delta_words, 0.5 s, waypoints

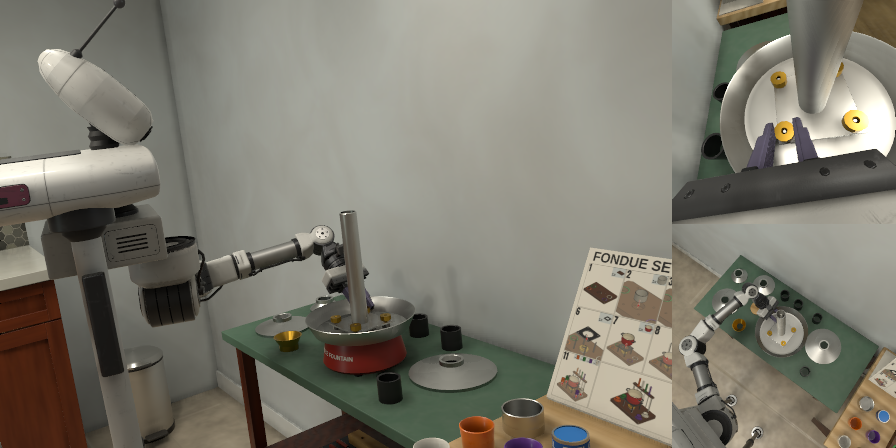R 11 532 1640, 42 69 -59, -82 1 -58, 25. Base. Camera 652, -2 19 98, 99 11 0

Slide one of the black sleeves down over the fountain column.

R near 1 cw 22 close 24
